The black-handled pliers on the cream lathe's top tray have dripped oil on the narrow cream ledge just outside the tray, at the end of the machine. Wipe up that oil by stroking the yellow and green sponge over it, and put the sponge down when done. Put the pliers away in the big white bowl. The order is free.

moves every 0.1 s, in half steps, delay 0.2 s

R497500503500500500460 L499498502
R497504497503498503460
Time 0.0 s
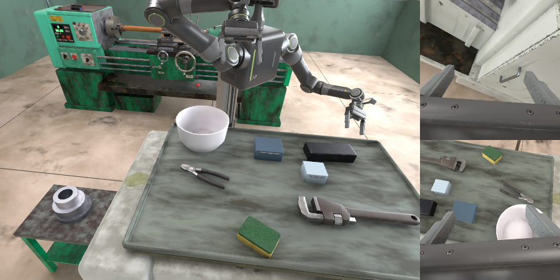C538 R529564437508573432402494482110e455538493 L704677509481559422410457490110e667655608

R496512489508496506460
R495524475511490512500
R492534462516486516468
R489542454520484519500
R487546453520480519500
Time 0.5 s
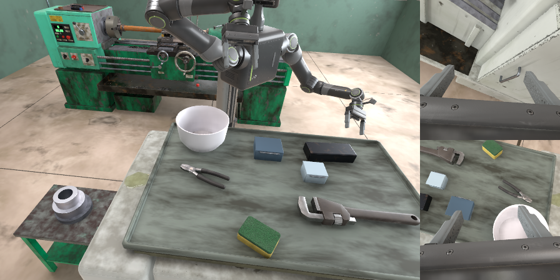C538 R529569431506579439404488475072e456539487 L704677510481559422410457490110e667655608

R486548454522478518500
R483548452520476517500
R481550451518476515500
R478554448520474514500
R475556448518472513500
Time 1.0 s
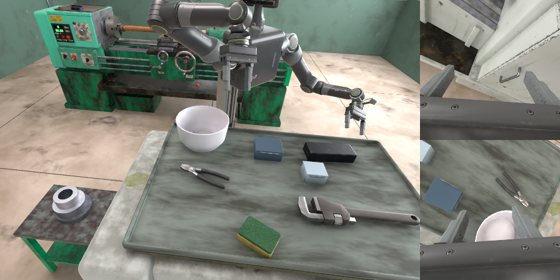C538 R525583417503590458415480452068e461541478 L704677509481559422410457490110e667655608

R472558449518472510500
R470562449518472510500
R467562449516472508500
R467562452516472506500
R469562456516472506500
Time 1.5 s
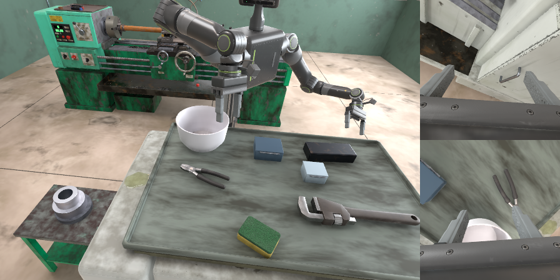C538 R517600401502597476433484428068e470537471 L704677509481559422410457490110e667655608

R468564460516474506500
R468564463516474503500
R468566466514476502500
R469572472514478502500
R478564482510484500500
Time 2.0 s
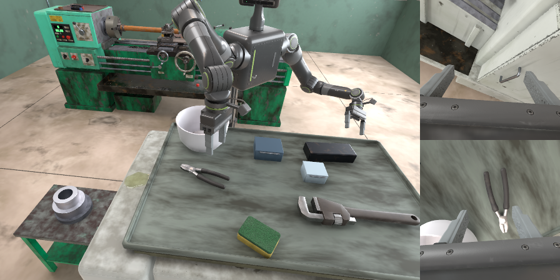C538 R509619389503600493453495412068e488538459 L704677509481559422410457490110e667655608

R489550494504492501500
R495528503
R498508506
hold
hold
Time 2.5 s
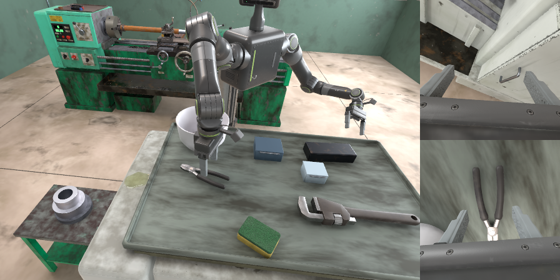C538 R506631385503600498460500408068e496544453 L704677509481559422410457490110e667655608

hold
hold
R499498504
R498496509
hold
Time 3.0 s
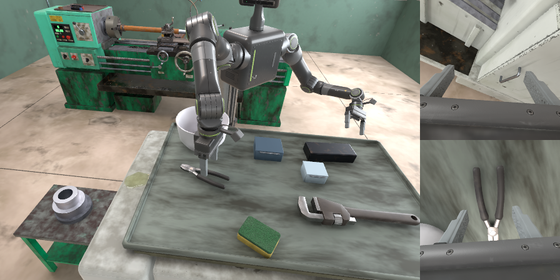C538 R506631385503600498460500408068e496544453 L704677509481559422410457490110e667655608

hold
R499498504501500498500
hold
R499500504
R496512505498500499500
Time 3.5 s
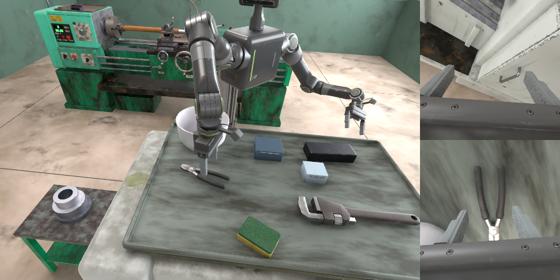C538 R505631386503600499460500408068e495544453 L704677509481559422410457490110e667655608

R492528504498502496500
R492540504497502495500
R493546502
R497542503
R503530503
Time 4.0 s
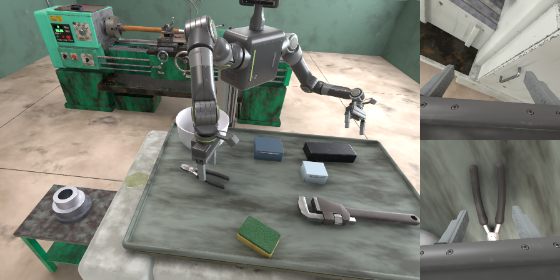C538 R504640386506600497459500409068e495547451 L704677509481559422410457490110e667655608

R503512503
hold
hold
R499502504
R501502506500500500460
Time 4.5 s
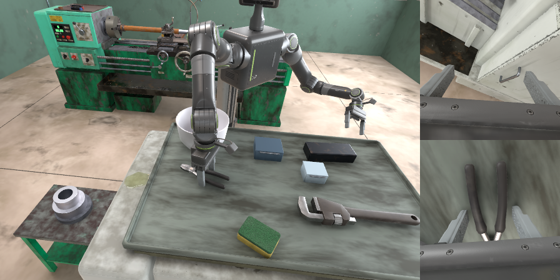C538 R504643386506600497460500409068e497549449 L704677509481559422410457490110e667655608

R501502506498500499460
R501502506500500497460
hold
R499502504500502500500
R501502506502502501460
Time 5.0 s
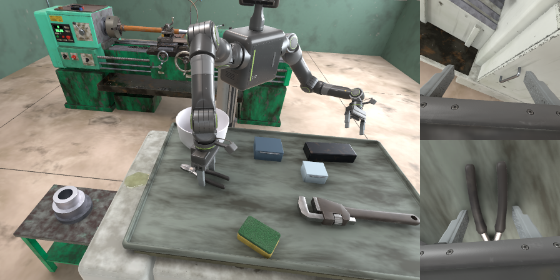C538 R504643385507600497460500408062e497549449 L704677509481559422410457490110e667655608

R501502506500500500490
R499502504500500500490
R499498504500500500490
R501482506500500500500
R502458507
